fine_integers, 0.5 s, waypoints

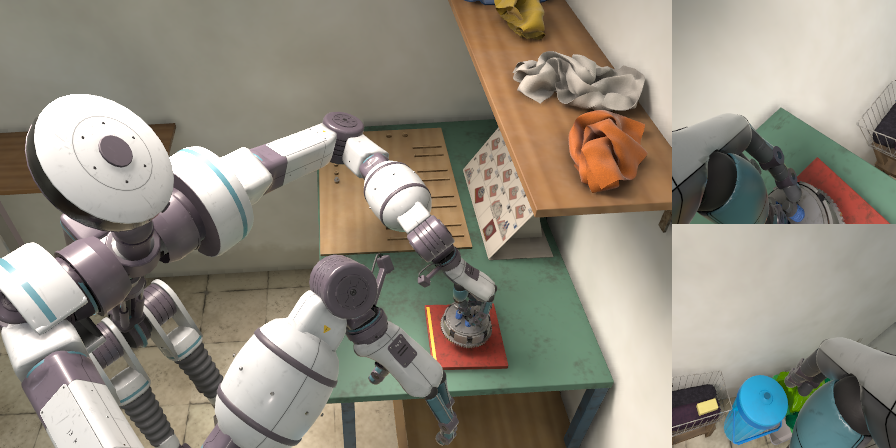R 687 100 458, 0 1 -100, 100 0 0, 119, tips 21 -14 152, 30 130 154, 6 130 155. L 556 549 126, 0 0 -100, -89 -45 0, 0, tips 9 -49 152, 36 -67 154, 9 -55 88. Base. Camera 959 -336 1351, -50 52 -69, 75 66 -4
68679,10017,45794,-22167,-22208,-51,11900,2132,-1357,15192,2994,12958,15361,576,13027,15451,55649,54907,12592,26784,-16410,46,0,861,-4921,15238,3630,-6746,15446,882,-5490,8770,0,0,0

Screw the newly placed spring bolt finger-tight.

68658,10006,45795,-22240,-22234,11,11900,2131,-1354,15192,2997,12954,15362,575,13022,15453,55632,54886,12669,26785,-16416,47,0,2262,-4582,15197,2449,-6984,15405,883,-5490,8739,-15,17,0
